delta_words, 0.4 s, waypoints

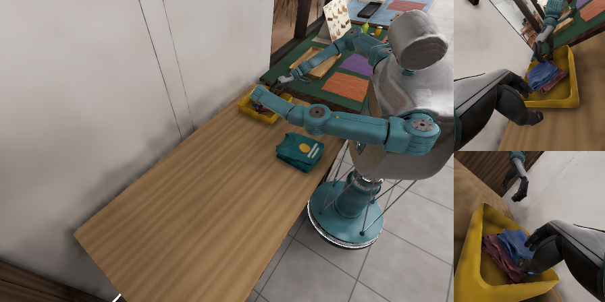R 239 847 1204, -49 86 -17, -81 -52 -27, 32, tips 16 23 124, 21 70 126, 4 70 125. L 119 784 995, 0 99 17, -3 17 -99, 47, tips 15 -16 124, 21 -78 125, 4 -78 125. Base. Camera 1719, -5 75 66, 100 7 0

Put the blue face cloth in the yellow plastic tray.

R right 2 up 22 near 9 tipaway 1 ccw 3 tipright 3t500500500i500500500m500500500 L open 1t500500500i500500500m500500500 B500500500
